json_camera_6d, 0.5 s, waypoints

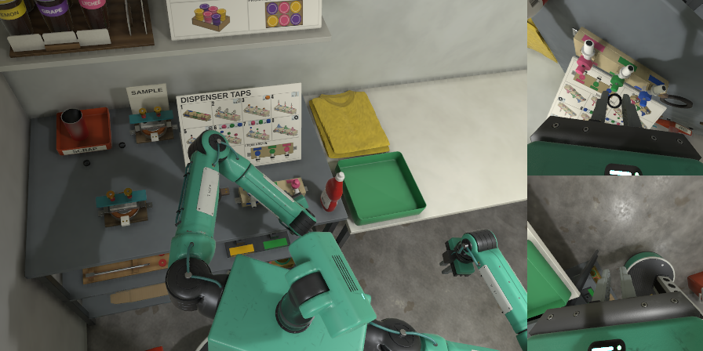R 595 302 1399, -10 52 85, 2 85 -52, 17. L 66 74 1535, -26 -35 90, -88 46 -8, 24. Base. Camera 1453, 10 -52 -85
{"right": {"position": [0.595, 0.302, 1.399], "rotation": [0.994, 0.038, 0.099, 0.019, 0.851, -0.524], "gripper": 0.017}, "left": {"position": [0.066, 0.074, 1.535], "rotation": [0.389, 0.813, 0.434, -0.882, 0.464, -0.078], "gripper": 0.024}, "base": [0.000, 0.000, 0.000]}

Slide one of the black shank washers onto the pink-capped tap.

{"right": {"position": [0.596, 0.302, 1.399], "rotation": [0.994, 0.038, 0.098, 0.019, 0.852, -0.523], "gripper": 0.017}, "left": {"position": [0.138, 0.101, 1.569], "rotation": [0.130, 0.899, 0.417, -0.959, 0.221, -0.177], "gripper": 0.015}, "base": [0.000, 0.000, 0.000]}
